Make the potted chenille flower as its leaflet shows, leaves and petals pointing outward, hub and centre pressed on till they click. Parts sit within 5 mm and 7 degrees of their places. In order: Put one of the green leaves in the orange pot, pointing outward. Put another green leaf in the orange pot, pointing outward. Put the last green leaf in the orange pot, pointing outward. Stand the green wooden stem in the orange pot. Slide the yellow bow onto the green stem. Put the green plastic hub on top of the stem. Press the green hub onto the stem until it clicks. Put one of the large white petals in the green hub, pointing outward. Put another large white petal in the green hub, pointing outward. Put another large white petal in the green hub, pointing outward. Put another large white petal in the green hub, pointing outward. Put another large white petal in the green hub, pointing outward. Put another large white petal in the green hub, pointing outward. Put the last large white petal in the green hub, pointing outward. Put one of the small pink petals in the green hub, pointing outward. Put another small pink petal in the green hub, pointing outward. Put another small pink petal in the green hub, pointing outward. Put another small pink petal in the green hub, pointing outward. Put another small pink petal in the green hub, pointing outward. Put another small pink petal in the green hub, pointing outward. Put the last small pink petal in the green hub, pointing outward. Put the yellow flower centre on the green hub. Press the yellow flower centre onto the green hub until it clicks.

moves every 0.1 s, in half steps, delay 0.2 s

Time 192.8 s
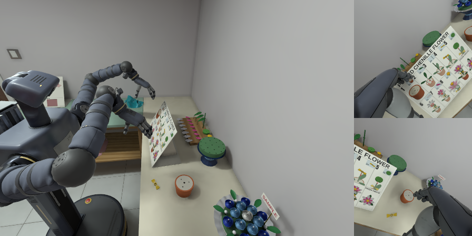C532 R461615397500600500600500498096t515488623i521606624m504606625r487607622l472604602e440583318 L452615498500600500400500502096t515512623i521394624m504394625r487393622l472396602e357597521

hold
R500496500 L500496500
R500484500e500486500 L500484500e500486500
R498470499e500470500 L500470500e500468500
R498458499e500458500 L498458499e500458500
R498450499e498454501 L499448498e502456501
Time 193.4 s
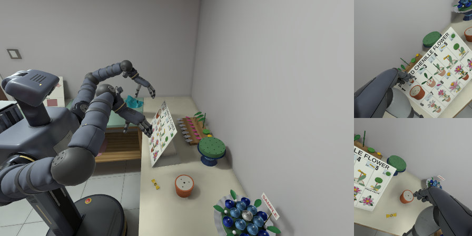C532 R461612397500600500600500498096t515488623i521606624m504606625r487607622l472604602e439582318 L452613498500600500400500502096t515512623i521394624m504394625r487393622l472396602e357596521

R500450500e498454501 L501448498e504458499
R501460498e500460500 L500460500e500460500
R501460498e500460500 L500462500e500460500
R500460500e500460500 L500460500e500460500
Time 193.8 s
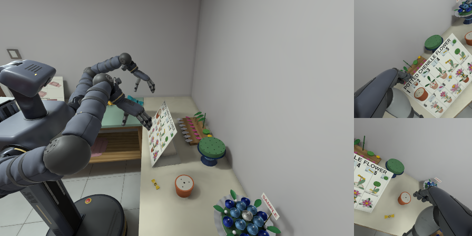C532 R460602397500600500600500498096t515488623i521606624m504606625r487607622l472604602e439572318 L452602498500600500400500502096t515512623i521394624m504394625r487393622l472396602e358587521

R500460500e500460500 L500460500e500460500
R500462500e500460500 L500460500e500460500
R500462500e500462500 L500460500e500460500
R500462500e500462500 L500462500e500462500
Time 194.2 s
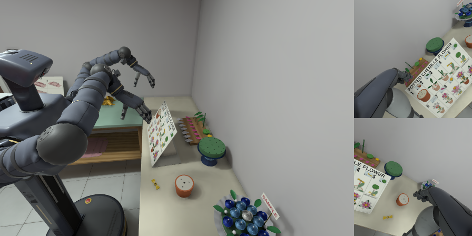C532 R461593397500600500600500498096t515488623i521606624m504606625r487607622l472604602e439563318 L452594498500600500400500502096t515512623i521394624m504394625r487393622l472396602e358578521

R500464500e502464501 L500464500e500464500
R500470500e502466499 L501470498e498464501
R500484500e502476499 L501484498e496474501
hold
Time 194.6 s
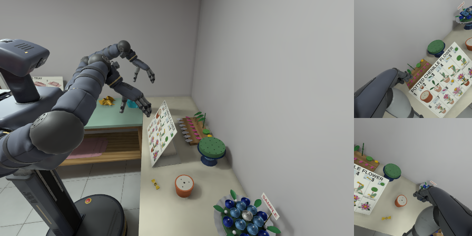C532 R461585397500600500600500498096t515488623i521606624m504606625r487607622l472604602e439555318 L452586498500600500400500502096t515512623i521394624m504394625r487393622l472396602e358569521

hold
hold
hold
L498498499
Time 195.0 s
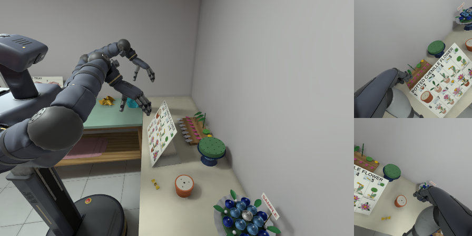C532 R461584397500600500600500498096t515488623i521606624m504606625r487607622l472604602e440552318 L452585498500600500400500502096t515512623i521394624m504394625r487393622l472396602e357566521

hold
L500502500
L501506502498502499500
L503512505496504499500e503518505
L504518507494506498500e504526507
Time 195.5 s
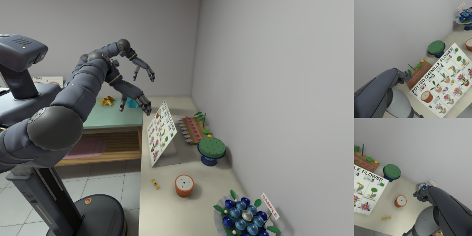C532 R461584397500600500600500498096t515488623i521606624m504606625r487607622l472604602e440552318 L452585498500600500400500502096t515512623i521394624m504394625r487393622l472396602e357566521

L509522507494506498500e506528508
L511526505494508498500e508530509
L512530501492510498500e510538509
L518534497492514498500e516538509
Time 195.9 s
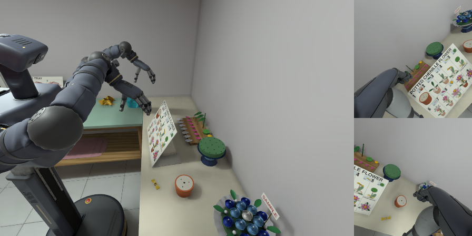C532 R461584397500600500600500498096t515488623i521606624m504606625r487607622l472604602e440552318 L453588499501600496400501506096t515512623i521394624m504394625r487393622l472396602e357571522

L521536491494516498500e523538508
L527536485494518498500e527536508
L531536478495520496500e533536507
L533534472497522495500e536532506
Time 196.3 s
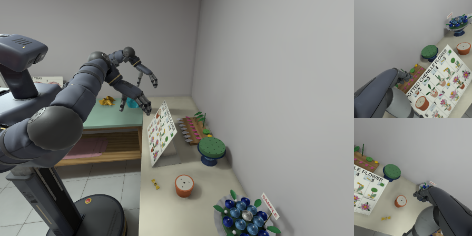C532 R461584397500600500600500498096t515488623i521606624m504606625r487607622l472604602e440552318 L457596498502600491401503515096t515512623i521394624m504394625r487393622l472396602e361579524

L535530466499524496500e540524505
L536530462501524496500e545518502
L537524458505526495500
L537520457508526494500
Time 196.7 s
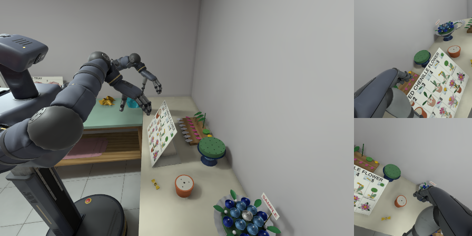C532 R461584397500600500600500498096t515488623i521606624m504606625r487607622l472604602e439552318 L464603492503599488405507532096t515512623i521394624m504394625r487393622l472396602e369586525

Re499500502 L535516458508524494500e545498496
L532512459510524494500e541490493
L532508459514526494500e542482491
Re500500500 L528508466514522494500e538478492
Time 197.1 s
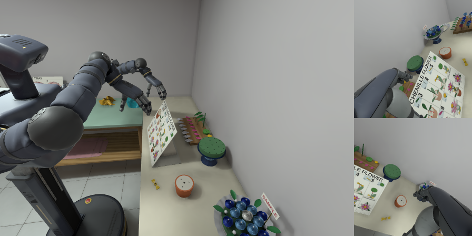C532 R461584397500600500600500498096t515488623i521606624m504606625r487607622l472604602e439552318 L472608484504600492413508548096t515512623i521394624m504394625r487393622l472396602e379588525

L524506476514518494500e529478492
L520500481514516494500e527478491
R498498499 L515500484514514496500e523476492
L512498489511512497500e514476494
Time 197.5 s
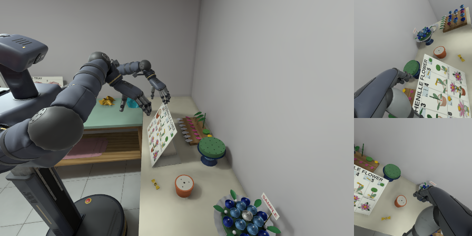C532 R461584397500600500600500498096t515488623i521606624m504606625r487607622l472604602e440552318 L479610477508600501423506563096t515512623i521394624m504394625r487393622l472396602e387584523

L510498493509508496500e514482494
L509498496507506496500e507486496
L505498497507504498500
L502498499
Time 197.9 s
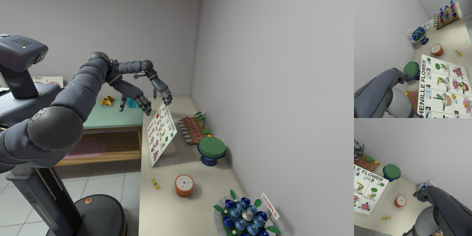C532 R461584397500600500600500498096t515488623i521606624m504606625r487607622l472604602e440552318 L481609475511599509429502570096t515512623i521394624m504394625r487393622l472396602e391579522

hold
hold
hold
B500500502
B500500508
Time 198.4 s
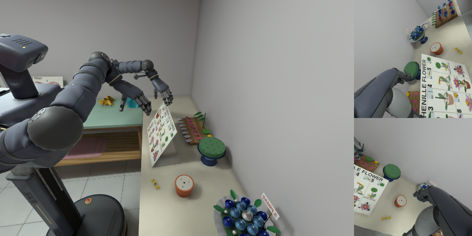C532 R461584397500600500600500498096t515488623i521606624m504606625r487607622l472604602e440552318 L483609474513598512430500572096t515512623i521394624m504394625r487393622l472396602e392578521

B500500517
B500500526
L497500503 B500500534
R499500504 B500500542
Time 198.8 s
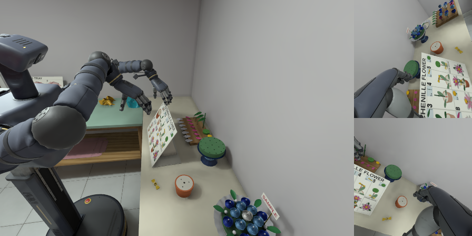C532 R460584399500600500600500500096t515488623i521606624m504606625r487607622l472604602e441552320 L481609477512598513429500570096t515512623i521394624m504394625r487393622l472396602e389578522

B500500549
L499500502 B500500556
B500500562
L497500501 B500500567
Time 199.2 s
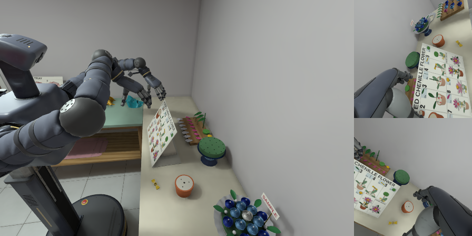C532 R458584413500600500599500512096t515488623i521606624m504606625r487607622l472604602e449552332 L468609493511598514421500561096t515512623i521394624m504394625r487393622l472396602e372578526

R497498501 B500500571
L497498501 B500500575
B500500579
B500500581
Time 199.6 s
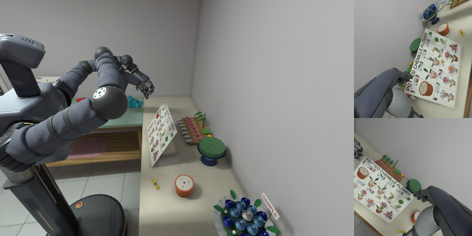C532 R451584434500600500595500532096t515488623i521606624m504606625r487607622l472604602e458552353 L445609514508598516410500544096t515512623i521394624m504394625r487393622l472396602e343578527

B500500582
B500500582
R500500500 B500500581
B500500579
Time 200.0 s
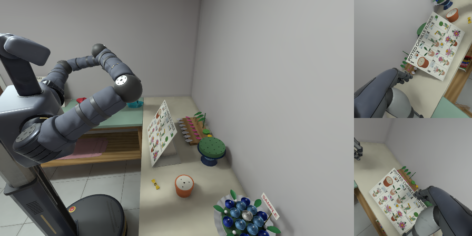C532 R436584457500600500584500554096t515488623i521606624m504606625r487607622l472604602e463552380 L411609533504598517402500521096t515512623i521394624m504394625r487393622l472396602e309578521

B500500577
B500500573
B500500569
B500500563
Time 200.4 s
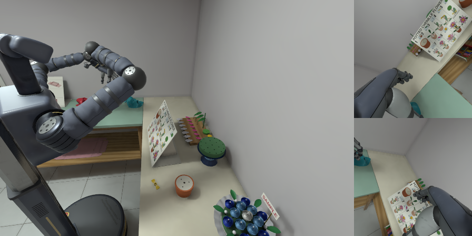C532 R419584474500600500571500571096t515488623i521606624m504606625r487607622l472604602e461552407 L378609543500598517400500499096t515512623i521394624m504394625r487393622l472396602e278578507

B500500557
R501500497 B500500550
L504500499 B500500544
B500500536
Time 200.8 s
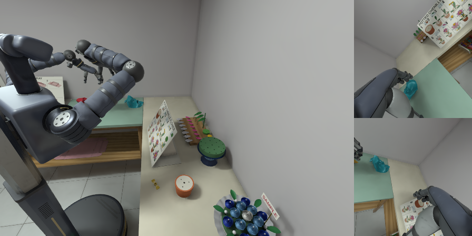C532 R398584487500600500553500585096t515488623i521606624m504606625r487607622l472604602e455552428 L343609545496598517403500477096t515512623i521394624m504394625r487393622l472396602e256578491

B500500528
R504500499 B500500519
B500500510
L504498499 B502500503
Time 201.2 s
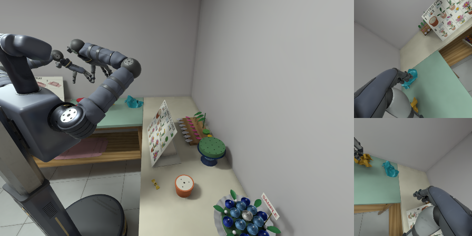C532 R387584491500600500544500590096t515488623i521606624m504606625r487607622l472604602e450552440 L326609543494598516406500467096t515512623i521394624m504394625r487393622l472396602e245578480

B510500500
R502500500 B521500499
B533500499
B544500500
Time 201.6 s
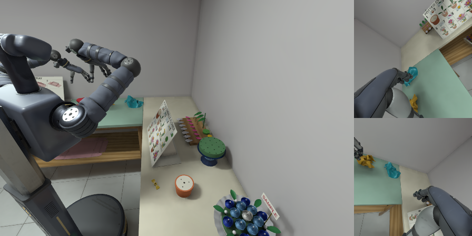C532 R385583493500600500541500591096t515488623i521606624m504606625r487607622l472604602e449552443 L323609543494598517407500464096t515512623i521394624m504394625r487393622l472396602e244578479

B553500500
B559500500
R502500502 B562500500
B564500500
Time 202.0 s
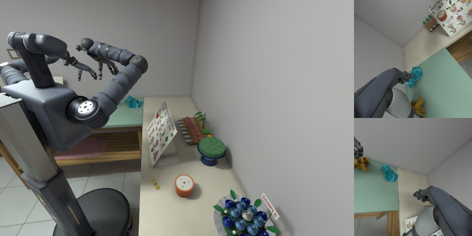C532 R393583509500600500541500591096t515488623i521606624m504606625r487607622l472604602e457552459 L330609560494598517407500464096t515512623i521394624m504394625r487393622l472396602e252578496

B564500500
B561500500
B556500500
B549500500
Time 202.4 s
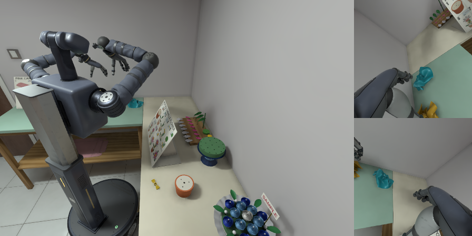C532 R403583532500600500541500591096t515488623i521606624m504606625r487607622l472604602e468552484 L341609582494598516407500464096t515512623i521394624m504394625r487393622l472396602e263578521

B539500501
B528500501
B517500500
hold
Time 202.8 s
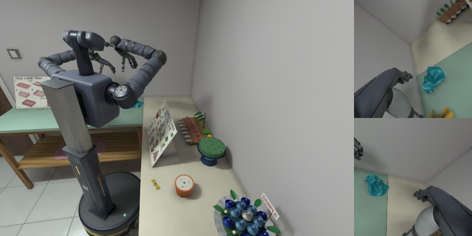C532 R414584556500600500541500591096t515488623i521606624m504606625r487607622l472604602e477552504 L351610606494599516407500464096t515512623i521394624m504394625r487393622l472396602e272578541

B500500495
B499500489
B500500481
L505502503 B500500474
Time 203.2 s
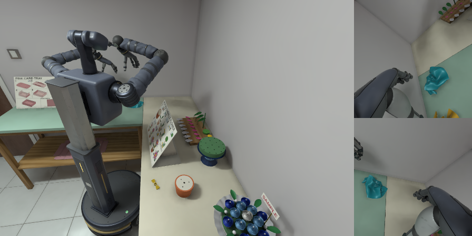C532 R415584559500600500541500591096t515488623i521606624m504606625r487607622l472604602e479552508 L353609610494599516407500464096t515512623i521394624m504394625r487393622l472396602e274578545

B500500468
R504500499 L504500499500502500500 B500500462
B500500456
L501498498 B500500450
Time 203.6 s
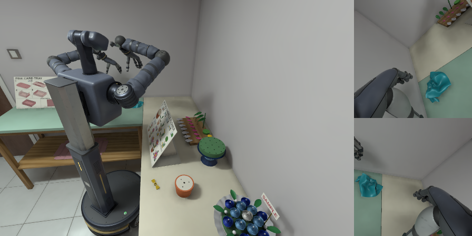C532 R423584556500600500548500588096t515488623i521606624m504606625r487607622l472604602e483552500 L365609611495598517404500472096t515512623i521394624m504394625r487393622l472396602e281578553

B500500445
B500500439
B500500435
R501500497 B500500431
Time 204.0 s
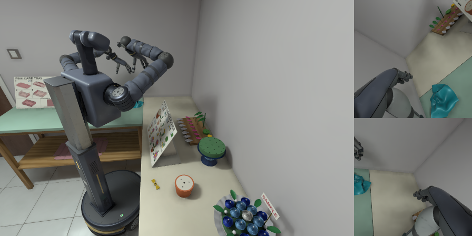C532 R435583549500600500559500581096t515488623i521606624m504606625r487607622l472604602e489552485 L385609612498598517401500485096t515512623i521394624m504394625r487393622l472396602e297578567

L501498497 B500500427
R501500497 B500500424
B500500421
L502500499 B500500419
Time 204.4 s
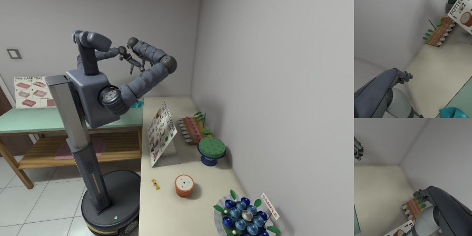C532 R456584534500600500576500565096t515488623i521606624m504606625r487607622l472604602e493552461 L421609607502598517400500508096t515512623i521394624m504394625r487393622l472396602e323578582

B500500417
B500500416
B500500416
B500500416
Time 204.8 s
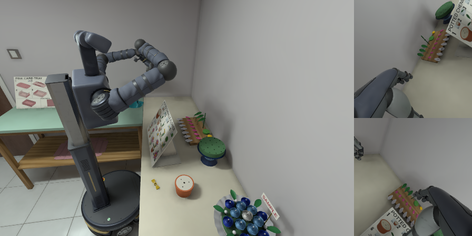C532 R472584517500600500588500547096t515488623i521606624m504606625r487607622l472604602e492552434 L453609595505598517404500529096t515512623i521394624m504394625r487393622l472396602e356578592

B500500417
B500500418
B500500420
B500500423
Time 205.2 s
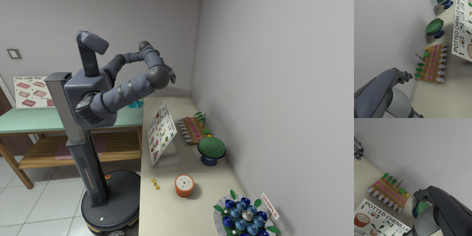C532 R485584491500600500597500524096t515488623i521606624m504606625r487607622l472604602e483552406 L487609572509598515415500552096t515512623i521394624m504394625r487393622l472396602e392578594

B500500426
B500500429
B500500433
B500500438
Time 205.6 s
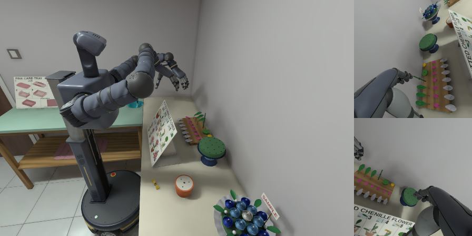C532 R491584465500600500600500500096t515488623i521606624m504606625r487607622l472604602e469552384 L512609543512598512430500571096t515512623i521394624m504394625r487393622l472396602e424578588

B500500443
B500500448
L498500502 B500500454
B500500460
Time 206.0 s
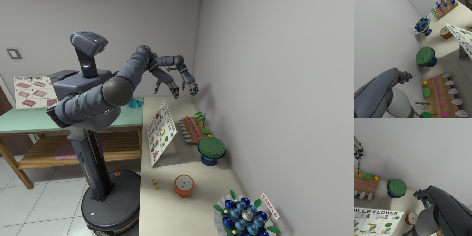C532 R491584441500600500597500478096t515488623i521606624m504606625r487607622l472604602e454552368 L528609512515598509447500585096t515512623i521394624m504394625r487393622l472396602e449578577

R500500502 B500500466
L500498502 B500500472
B500500479
L498500502 B500500486
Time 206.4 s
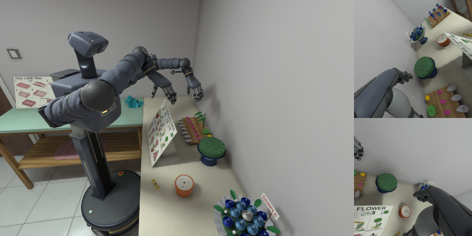C532 R488584427500600500594500466096t515488623i521606624m504606625r487607622l472604602e443552360 L534609493516598507458500591096t515512623i521394624m504394625r487393622l472396602e464578567

R500498504 L498500504 B500500493
hold
R498500502
L500500500
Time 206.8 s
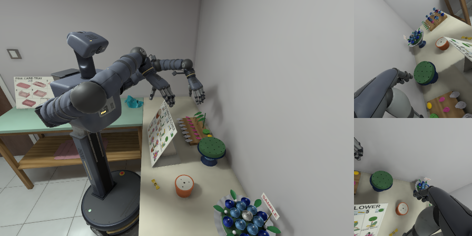C532 R487584423500600500592500461096t515488623i521606624m504606625r487607622l472604602e438552357 L536609486516598507462500593096t515512623i521394624m504394625r487393622l472396602e469578564

R500500498
hold
hold
hold
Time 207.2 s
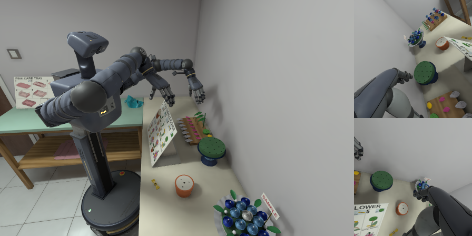C532 R487584423500600500592500461096t515488623i521606624m504606625r487607622l472604602e438552357 L536609487516598506462500593096t515512623i521394624m504394625r487393622l472396602e469578564

hold
Li499500500m500508500r500503501
Li497500500m500530494r500525500l501510505
Li495500500m501553474r501555484l504540505
Li495500500m502551453r502559458l507562483
Lm502530457r502538446l506552457
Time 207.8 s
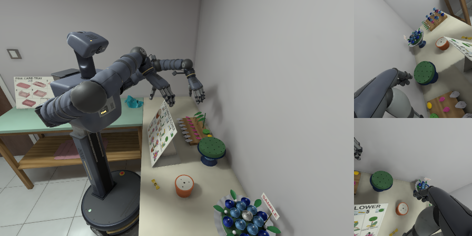C532 R487584423500600500592500461096t515488623i521606624m504606625r487607622l472604602e438552357 L536609487516598506462500593093t515512623i519394624m504415623r487409623l472402605e469578564

Lr502513462l503525456
Ll500503473
Lm500501498r500500496l500500493
Lr500500498l501500498
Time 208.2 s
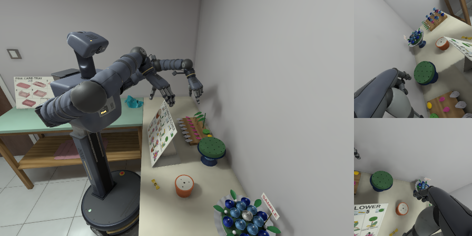C532 R487584423500600500592500461096t515488623i521606624m504606625r487607622l472604602e438552357 L536609487516598506462500593072t515512623i515395624m506456576r490460569l479462566e469578564

Ll501500498
Ll501500498
hold
Ll500499499
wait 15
R484498483500492500500e480492476 L509514513501502508500t500495502i500510502
R468496463500484500500e457486448 L521532528500504516500t500488502i500517502
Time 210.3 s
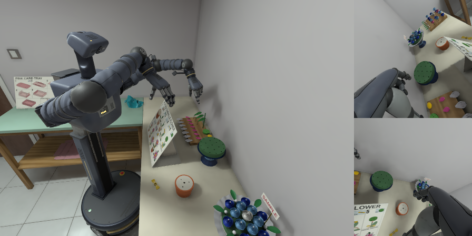C532 R487584423500600500592500461096t515488623i521606624m504606625r487607622l472604602e438552357 L536609487516598506462500593072t515512623i515395624m506457575r490460566l479461559e469578564

R452494442500476500500e442500425 L530548543500516518500t500489501i500516501
R439492430500468500500 L538556557499528514500t500488500i500511500
R432492424500464500500 L543560568497520510500t500491500i500511500
R432494422500462500500 L544560576495506507500t500489500i500512500
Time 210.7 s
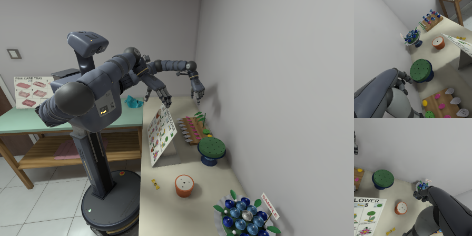C532 R481583416500600500596500472096t515488623i521606624m504606625r487607622l472604602e431550348 L540615493507600506468497595054t515502625i515410626m506457575r490460566l479461559e471579562

R432496424500460502500 L538562579492492505500t500489500i500511500
R432496424500458502500 L534564579492486505500t500490500i500505500
R432496424500458502500 L530566577493494507500t500490500i500504500
R434500426500456500500 L525570574494506505500t500502500e519514484
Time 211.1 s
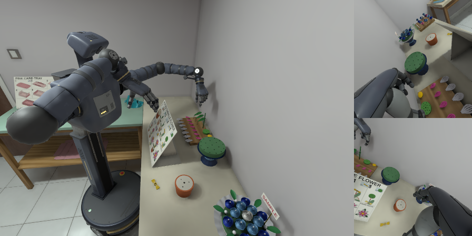C532 R466582399500600500600500500096t515488623i521606624m504606625r487607622l472604602e413560328 L549629508501600501474499597035t515490625i515424626m506457575r490460566l479461559e472583562

R441504431500454500500 L525574568498510496500t500490498i501516497m500500498r500500499l500500499e521516484
R450508443498454502500 L526578562503508488500t500498500i500501500m500499500r500499500l500500501e517520486
R466512461498462502500 L526582558504506480500t500495500l500500501
R482512480500470500500 L525582554506504475500i499493501m500500501r500500501
